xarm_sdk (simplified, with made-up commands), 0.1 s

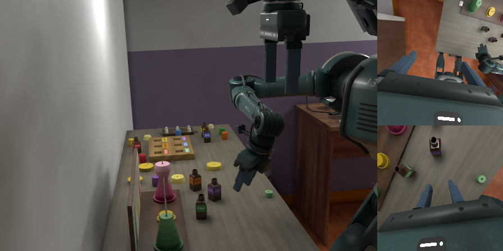R 389 -109 87, 26 -30 -92, -74 -67 1, 40. L 395 222 435, 0 0 -100, 0 -100 0, 110. Base. Camera 612 898 554, -7 -96 -27, -100 9 -4
right.set_servo_cartesian([388.9, -108.9, 87.0, 179.4, -23.7, -47.5])
right.set_gripper_position(307)
left.set_servo_cartesian([394.5, 222.5, 434.7, 180.0, 0.0, 0.0])
left.set_gripper_position(850)
base.move(0.0, 0.0, 0.0)

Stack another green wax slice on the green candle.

right.set_servo_cartesian([360.4, -133.0, 83.8, 179.1, -25.3, -56.9])
left.set_servo_cartesian([394.3, 222.3, 434.6, 180.0, 0.0, 0.0])
base.move(-0.1, -0.1, 0.0)
